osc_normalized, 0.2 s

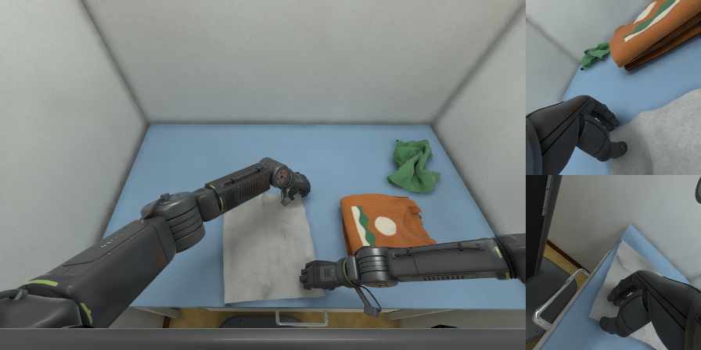R 243 -145 813, 0 -2 -100, 9 100 -2, 26, tips 12 20 104, 18 58 106, 4 59 105, -11 59 102, -23 61 92. L 525 -120 813, 0 0 -100, -41 91 0, 26, tips 12 -20 105, 17 -59 106, 4 -58 105, -11 -59 102, -24 -61 91. Base. Head 0 54. Camera 124 -1 1499, 58 0 -81, 0 -100 0

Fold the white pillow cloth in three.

[0.000, 0.000, 0.000, 0.000, 0.000, 0.000, 0.42, 0.000, 0.013, 0.000, -0.001, -0.027, 0.003, 0.000, -0.023, 0.001, 0.000, -0.018, 0.000, 0.000, -0.014, 0.000, 0.000, 0.000, 0.000, 0.000, 0.000, 0.000, 0.45, -0.004, -0.021, -0.003, -0.001, 0.028, -0.001, 0.000, 0.019, 0.000, 0.000, 0.019, 0.000, 0.006, 0.020, 0.000, 0.000, 0.000, 0.000, 0.000, 0.000]
